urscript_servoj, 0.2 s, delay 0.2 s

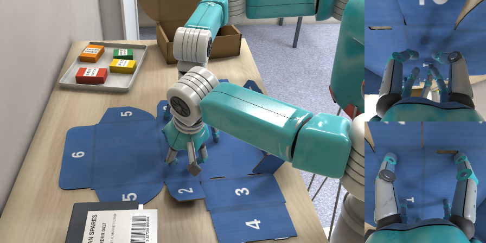R joints 82 39 -65 86 84 -93 -69, 515 -130 13, 0 0 -100, -66 75 0, 126, tips 0 -71 124, 72 0 123, 0 71 123, -72 0 123. L joints 96 24 -79 61 -72 68 92, 558 -25 35, -1 -37 -93, 77 59 -25, 38, tips 0 26 123, 26 0 123, 0 -26 123, -25 0 123. Torso joints 308. Base. Camera 698 552 573, -18 -77 -61, -97 23 0
servoj([1.4381, 0.6780, -1.1398, 1.5036, 1.4696, -1.6300, -1.1962]) # right
rq_move(0) # right
set_thumb([0.000, -0.071, 0.124]) # right
set_index([0.072, 0.000, 0.123]) # right
set_middle([0.000, 0.071, 0.123]) # right
set_ring([-0.072, 0.000, 0.123]) # right
servoj([1.6670, 0.4253, -1.3779, 1.0648, -1.2486, 1.1923, 1.6025]) # left
rq_move(178) # left
set_thumb([0.000, 0.026, 0.123]) # left
set_index([0.026, 0.000, 0.123]) # left
set_middle([0.000, -0.026, 0.123]) # left
set_ring([-0.025, 0.000, 0.123]) # left
set_torso([0.308])
set_base([0.000, 0.000, 0.0000])

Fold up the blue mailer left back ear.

servoj([1.4130, 0.6737, -1.1521, 1.5035, 1.4550, -1.6021, -1.2036]) # right
rq_move(23) # right
set_thumb([0.000, -0.067, 0.126]) # right
set_index([0.059, 0.000, 0.127]) # right
set_middle([0.000, 0.069, 0.124]) # right
set_ring([-0.071, 0.000, 0.123]) # right
servoj([1.6216, 0.6454, -1.3037, 1.1807, -1.1777, 1.2314, 1.4909]) # left
rq_move(158) # left
set_thumb([0.000, 0.031, 0.123]) # left
set_index([0.031, 0.000, 0.123]) # left
set_middle([0.000, -0.031, 0.123]) # left
set_ring([-0.031, 0.000, 0.123]) # left
set_torso([0.307])
set_base([0.000, 0.000, -0.0001])
